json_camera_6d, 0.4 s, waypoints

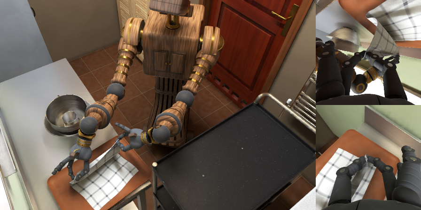R -361 309 1119, -29 95 9, -95 -30 4, 0, tips 0 -14 146, 23 83 143, 0 4 148, -23 82 143. L -182 175 1196, -84 23 49, -4 88 -47, 0, tips 0 1 142, 23 -85 143, 0 -10 150, -23 -85 143. Camera 1180, 0 -64 -77
{"right": {"position": [-0.361, 0.309, 1.119], "rotation": [-0.062, 0.074, -0.995, -0.955, -0.295, 0.037], "gripper": 0.000, "thumb": [0.000, -0.014, 0.146], "index": [0.023, 0.083, 0.143], "middle": [0.000, 0.004, 0.148], "ring": [-0.023, 0.082, 0.143]}, "left": {"position": [-0.182, 0.175, 1.196], "rotation": [0.535, 0.417, 0.734, -0.036, 0.880, -0.474], "gripper": 0.000, "thumb": [0.000, 0.001, 0.142], "index": [0.023, -0.085, 0.143], "middle": [0.000, -0.010, 0.150], "ring": [-0.023, -0.085, 0.143]}}

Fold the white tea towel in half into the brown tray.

{"right": {"position": [-0.332, 0.352, 1.129], "rotation": [-0.061, 0.071, -0.996, -0.954, -0.296, 0.037], "gripper": 0.000, "thumb": [0.000, -0.007, 0.143], "index": [0.023, 0.087, 0.140], "middle": [0.000, -0.006, 0.144], "ring": [-0.023, 0.087, 0.141]}, "left": {"position": [-0.144, 0.234, 1.212], "rotation": [0.548, 0.241, 0.801, 0.184, 0.899, -0.397], "gripper": 0.000, "thumb": [0.000, -0.019, 0.130], "index": [0.023, -0.085, 0.143], "middle": [0.000, 0.033, 0.119], "ring": [-0.023, -0.085, 0.143]}}
